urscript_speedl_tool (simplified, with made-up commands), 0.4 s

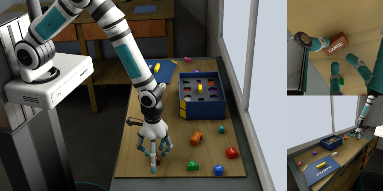R -21 850 993, 0 100 0, 97 0 22, 44, tips 0 -30 146, 113 -37 129, 18 24 146, -18 25 146, -111 -36 130. Base. Camera 1708, -4 52 86, 100 8 0

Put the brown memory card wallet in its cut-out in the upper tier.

speedl(in_tool([0.004, -0.001, 0.035, 0.02, 0.01, -0.05]), a=5)
rq_move(197)
set_thumb([0.000, 0.013, 0.000])
set_index([0.000, 0.000, 0.000])
set_middle([-0.005, -0.006, 0.000])
set_ring([0.006, -0.007, 0.000])
set_little([0.003, 0.002, 0.003])
set_base([0.000, 0.000, 0.000])
